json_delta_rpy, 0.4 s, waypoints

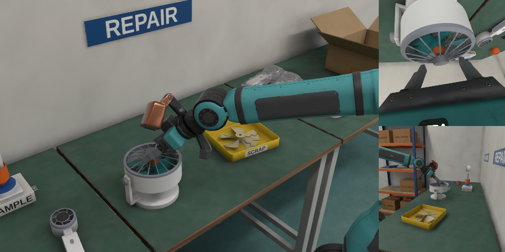R 477 330 953, 58 46 -68, -62 78 0, 80. Camera -306 732 1559, 71 -47 -52, -56 -83 0

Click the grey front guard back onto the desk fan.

{"arm": {"position": {"x": -23.5, "y": -18.8, "z": 43.7}, "rotation": {"roll": 0.2, "pitch": 0.1, "yaw": -0.4}}}
